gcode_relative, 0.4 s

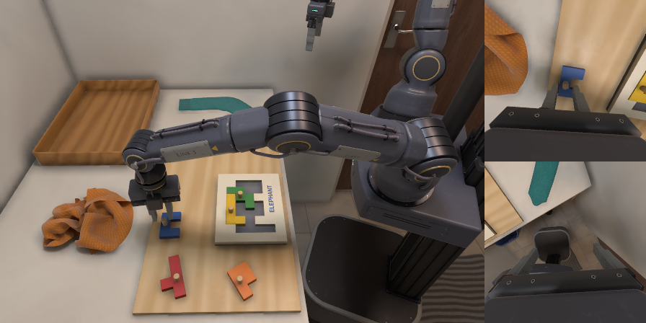R 396 -204 295, 0 0 -100, 0 -100 0, 110. L 606 442 64, 0 0 -100, -86 -50 0, 28. Base. Camera 236 825 735, 26 -67 -70, -93 -37 0

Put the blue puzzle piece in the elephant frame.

T2 G91 G1 X-1.9 Y0.7 Z-23.1
